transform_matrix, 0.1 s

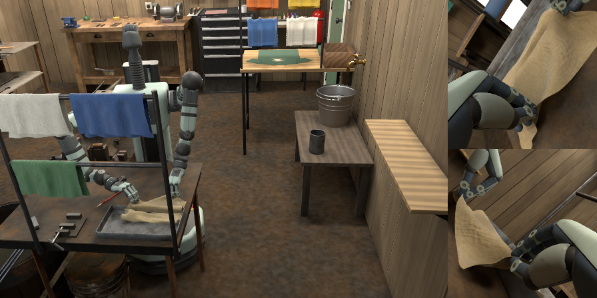R 531 -10 760, 46 53 -71, 47 54 70, 0, tips 15 39 100, 17 50 103, 3 51 103, -10 52 102. L 508 152 759, 10 -4 -99, -93 35 -11, 0, tips 15 -40 104, 18 -46 106, 5 -36 104, -10 -38 102. Base. Camera 1912 309 1724, -88 4 -47, 7 100 -4
right matrix: -0.756 0.466 0.459 0.531 0.654 0.538 0.532 -0.010 0.001 0.703 -0.711 0.760; gripper: 0.000; thumb: 0.015 0.039 0.100; index: 0.017 0.050 0.103; middle: 0.003 0.051 0.103; ring: -0.010 0.052 0.102
left matrix: -0.351 -0.931 0.104 0.508 -0.936 0.349 -0.041 0.152 0.001 -0.112 -0.994 0.759; gripper: 0.000; thumb: 0.015 -0.040 0.104; index: 0.018 -0.046 0.106; middle: 0.005 -0.036 0.104; ring: -0.010 -0.038 0.102
base: 0.000 0.000 0.000

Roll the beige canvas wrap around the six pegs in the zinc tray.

right matrix: -0.756 0.466 0.459 0.529 0.654 0.537 0.533 -0.009 0.002 0.703 -0.711 0.763; thumb: 0.015 0.044 0.098; index: 0.017 0.042 0.102; middle: 0.003 0.048 0.103; ring: -0.010 0.049 0.102
left thumb: 0.017 -0.066 0.090; index: 0.016 -0.025 0.097; middle: 0.004 -0.030 0.100
